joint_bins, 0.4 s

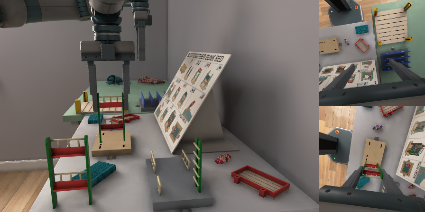R joints 89 20 -91 117 -91 89 3, 483 -18 933, 0 0 -100, 100 6 0, 67. L joints 102 55 -91 103 99 -97 48, 586 348 1045, 0 0 -100, 0 100 0, 128. Torso joints 687. Base. Camera 527 -668 1085, 13 96 -23, 99 -13 0

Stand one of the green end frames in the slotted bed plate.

126 128 126 129 125 127 133 122 128 128 128 128 128 128 128 255 128 128 128 128
